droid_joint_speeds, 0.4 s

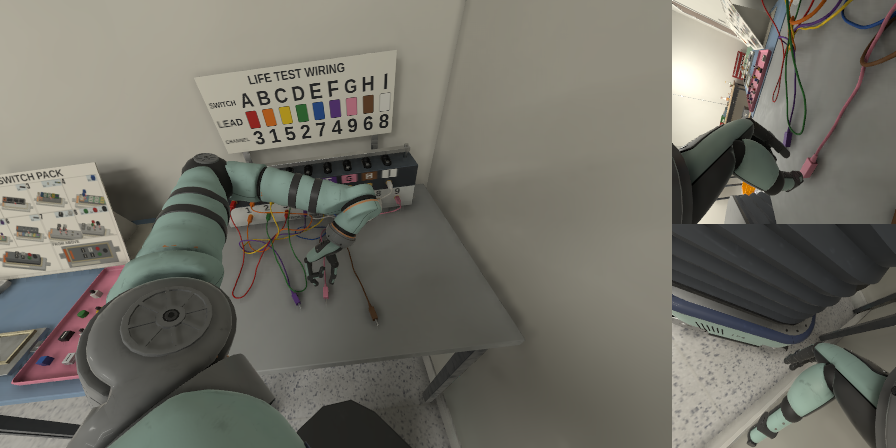R joints -16 13 -16 53 35 -22 -63, 57 -299 383, -21 -43 -88, 50 72 -47, 81, tips 13 -10 103, 18 89 104, 3 90 105. L joints 72 78 -75 118 -122 137 -47, 309 302 893, -28 -27 -92, 70 -71 0, 12, tips 13 -22 104, 13 -57 105, 6 -37 62. Torso joints 218. Base. Head 41 37. Camera 138 58 1346, 51 52 -68, 65 -76 -10

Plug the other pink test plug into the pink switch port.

[0.00, 0.00, 0.00, 0.00, 0.00, 0.00, 0.00, 0.00, 0.000, 0.000, 0.000, 0.000, 0.000, 0.000, 0.000, 0.000, 0.000, -0.11, -0.05, 0.01, -0.02, -0.02, -0.12, 0.07, 0.84, 0.000, 0.000, 0.000, 0.000, 0.000, 0.000, 0.000, 0.000, 0.000, 0.000, 0.000, 0.000, 0.000, 0.00, 0.00]
